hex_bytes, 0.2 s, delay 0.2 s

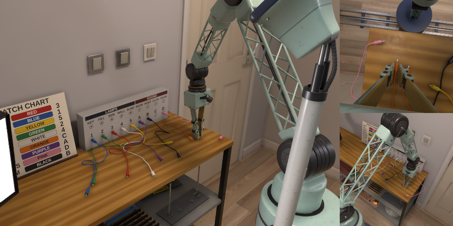R 177 824 1500, 8 99 -9, -72 0 -69, 12. Camera 849, 2 43 90, 100 -4 0

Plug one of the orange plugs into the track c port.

8148017758038007E4FFF
